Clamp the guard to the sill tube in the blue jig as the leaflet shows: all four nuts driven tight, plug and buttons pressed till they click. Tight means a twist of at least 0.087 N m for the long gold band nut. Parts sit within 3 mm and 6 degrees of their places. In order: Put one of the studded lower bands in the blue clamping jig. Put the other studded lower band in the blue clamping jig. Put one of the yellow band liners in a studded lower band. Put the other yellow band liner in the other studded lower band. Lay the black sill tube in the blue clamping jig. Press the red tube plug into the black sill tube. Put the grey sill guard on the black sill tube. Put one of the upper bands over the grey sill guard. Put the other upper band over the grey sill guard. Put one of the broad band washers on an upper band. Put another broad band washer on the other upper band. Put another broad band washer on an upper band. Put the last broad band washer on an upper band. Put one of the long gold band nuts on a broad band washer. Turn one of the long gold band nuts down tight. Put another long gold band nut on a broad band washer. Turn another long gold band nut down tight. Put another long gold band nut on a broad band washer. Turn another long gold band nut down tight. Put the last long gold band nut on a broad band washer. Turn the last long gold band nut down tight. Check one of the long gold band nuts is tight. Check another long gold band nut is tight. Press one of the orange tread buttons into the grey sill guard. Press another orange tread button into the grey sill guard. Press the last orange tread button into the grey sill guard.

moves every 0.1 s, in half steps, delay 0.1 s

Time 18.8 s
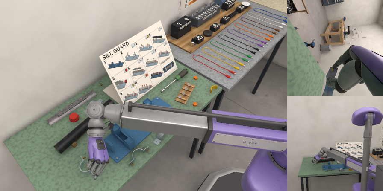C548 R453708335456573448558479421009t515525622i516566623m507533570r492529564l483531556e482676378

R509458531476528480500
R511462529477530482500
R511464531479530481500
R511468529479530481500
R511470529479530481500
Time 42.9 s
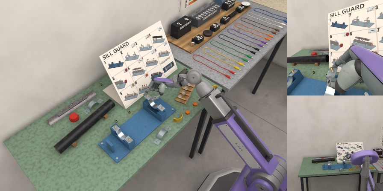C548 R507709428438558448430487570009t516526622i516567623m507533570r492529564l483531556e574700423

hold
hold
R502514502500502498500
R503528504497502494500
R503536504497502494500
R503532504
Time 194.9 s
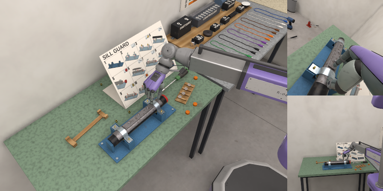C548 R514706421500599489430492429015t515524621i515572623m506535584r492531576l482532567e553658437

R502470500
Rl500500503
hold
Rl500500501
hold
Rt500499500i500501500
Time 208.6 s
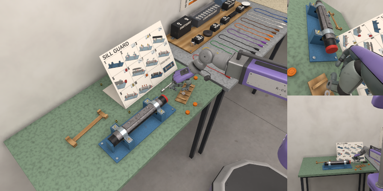C548 R547717444499600499400499494004t518531604i518565605m506536587r491532579l482532571e594665434

R532514535500512498500
hold
R505500505
hold
hold
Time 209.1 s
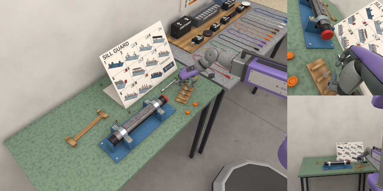C548 R554720452500600499400500503004t518531604i518565605m506536587r491532579l482532571e600667438

hold
hold
R500498500
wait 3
R502522500
R504546499502500502500
R504556499
R504546499
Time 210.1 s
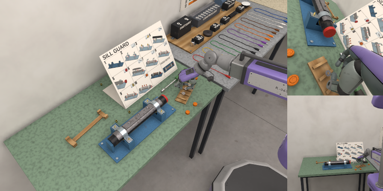C548 R554725451500600500400500503004t518531604i518565605m506536587r491532579l482532571e600670438

R502534500
R502524500
R502514500
hold
hold
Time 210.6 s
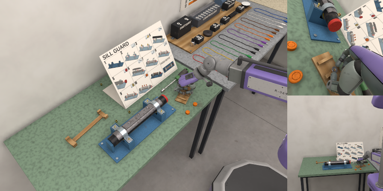C548 R554732451499600500400499503004t518531604i518564604m506536587r491532579l482532571e600677438

Rt500502500i500499500
Rt500505500i501496500
hold
Ri501496500
Rt500499500i499500500
Rt500500499i500498499m500500499r500499498l501500499
Rt500502498i500496498m500498496r500499496l501499496
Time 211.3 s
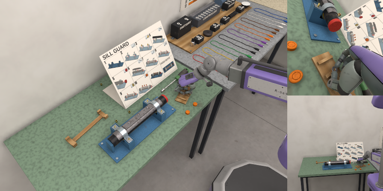C548 R554732451499600500400499503000t518534604i519561604m506536587r491532579l482532571e600677438

Rl502499496
Rt501504498i501496498m500498496r500499496l502499496
Rm500498496r500499496l502500496
Rt500504498m500498496r500499496l501499496
Rm500499496r500499496l501499496
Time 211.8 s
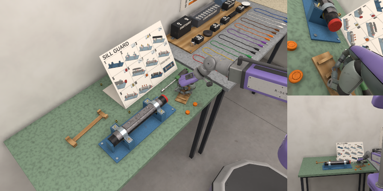C548 R554732451499600500400499503000t518535604i519560604m506533581r492530574l484531564e600677438

R500490500m500499496r500499496l500500497
R500472500i500495498m500499496r500499496
R495450493500496500500m500499496r500499496l500500498
R487430480500492500500i501495498m500500496r500499496l500500498
R469424461500486500500
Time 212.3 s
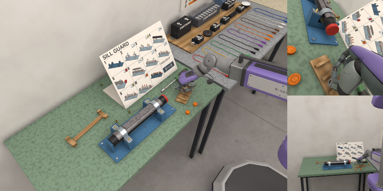C548 R553726451499600500400499501000t518535604i519560604m507532575r492529569l483530559e600673437

R449434439500480500500
R437452423498474498500m500501498r500500497l501501500
R431464416498472498500
R429474414498470500500
R427484413498470502500
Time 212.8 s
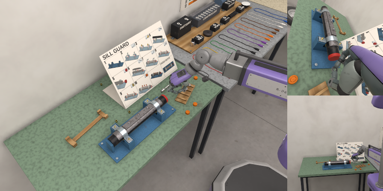C548 R539713434501600500402501483000t518535604i519560604m507533572r492528566l483531557e589662430

R429492416498470500500
R434498422498472500500
R446504434498476500500
R459510446498482502500
R474508466498488502500
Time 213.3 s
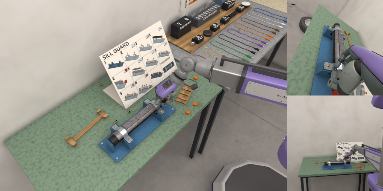C548 R524712416501600500408501461000t518535604i519560604m507533571r492528566l483531557e571660420

R487504484
hold
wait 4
R504498501
hold
hold
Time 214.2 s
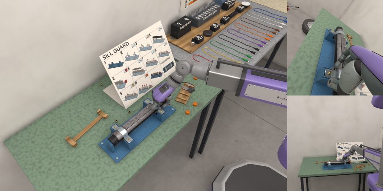C548 R521713412500600500409500458000t518535604i519560604m507533571r492528566l483531557e567662418

hold
R506502501
R508508501
R510512500
R510514500
R506510501
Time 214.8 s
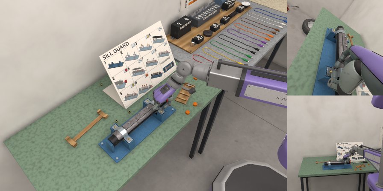C548 R522715412500600500409500458000t518535604i519560604m507533571r492528566l483531557e568663418

R500508502
R496504503
R496504503
R498504502
R498504502
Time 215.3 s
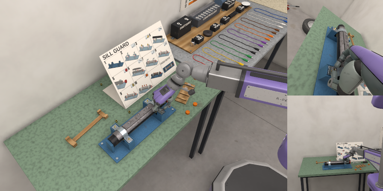C548 R522718413500600500409500458000t518535604i519560604m507533571r492528566l483531557e568665418

R500502500
R502502500
R504502499
R504502501
R504500501
